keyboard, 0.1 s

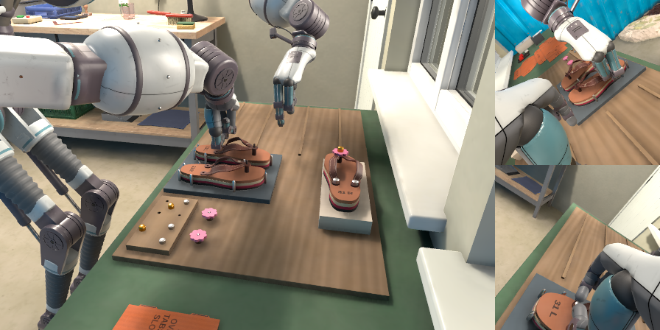R -63 414 886, -1 100 -1, 26 1 96, 0, tips 24 44 132, 27 69 135, 9 56 79. L 102 363 980, 1 100 -1, 35 1 94, 47, tips 21 -12 154, 21 -104 155, 9 -54 93. Base. Camera 464, 0 47 88, 100 0 0

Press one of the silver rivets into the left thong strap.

R> a1 r3 index -1 1 0
